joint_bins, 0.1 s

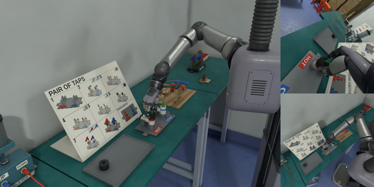R joints 112 53 49 120 -88 -27 -6, 426 -62 81, 1 -2 -100, 40 91 -2, 19, tips 14 17 105, 13 60 105, 6 38 59, -9 35 53. Torso joints 767. Base. Camera 228 861 639, 23 -87 -43, -97 -25 -3

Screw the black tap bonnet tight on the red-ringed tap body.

128 128 128 128 128 128 128 78 128 126 128 128 129 128 128 128 128 128 128 128 128 128 128 128
